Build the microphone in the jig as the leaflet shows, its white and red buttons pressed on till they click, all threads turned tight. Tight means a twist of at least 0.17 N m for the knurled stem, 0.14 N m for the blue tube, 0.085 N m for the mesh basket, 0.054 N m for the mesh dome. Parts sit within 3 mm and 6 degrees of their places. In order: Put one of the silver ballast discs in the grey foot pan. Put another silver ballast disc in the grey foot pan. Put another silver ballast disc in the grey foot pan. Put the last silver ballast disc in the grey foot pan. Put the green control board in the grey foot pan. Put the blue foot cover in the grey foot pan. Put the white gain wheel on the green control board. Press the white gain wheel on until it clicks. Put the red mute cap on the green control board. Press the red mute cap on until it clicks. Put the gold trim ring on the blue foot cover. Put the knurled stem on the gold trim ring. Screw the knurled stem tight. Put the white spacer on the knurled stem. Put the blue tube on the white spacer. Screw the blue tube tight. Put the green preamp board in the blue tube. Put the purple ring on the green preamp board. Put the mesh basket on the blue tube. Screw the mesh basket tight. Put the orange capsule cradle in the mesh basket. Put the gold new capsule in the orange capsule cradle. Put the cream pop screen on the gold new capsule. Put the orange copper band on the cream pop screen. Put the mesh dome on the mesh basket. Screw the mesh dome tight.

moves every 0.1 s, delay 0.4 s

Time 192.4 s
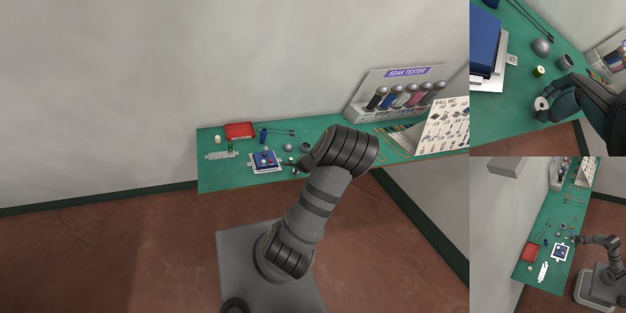C551 R581668367500600500550500586026t512515605i521554606m506554606e553557302

R500488501t500508499
R501483500t500506499
R500484500
hold
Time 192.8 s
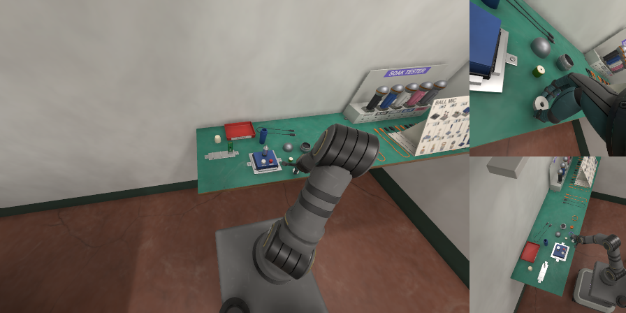C551 R581668367500600500550500586025t513517605i520555605m506555606e553556302

hold
hold
R495495504500498500500
R489488509500496500500
